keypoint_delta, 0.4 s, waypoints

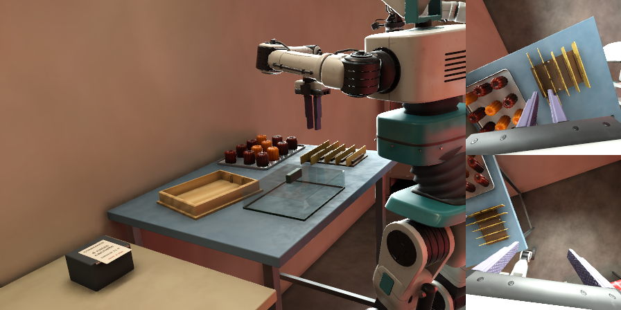R 589 252 1707, 0 100 0, 89 0 45, 128. L 260 383 1606, 0 100 0, 62 0 -79, 25. Base. Camera 508, -3 28 96, 99 10 0

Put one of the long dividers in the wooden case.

R500500500 L503539514507501509492500493 B500500500
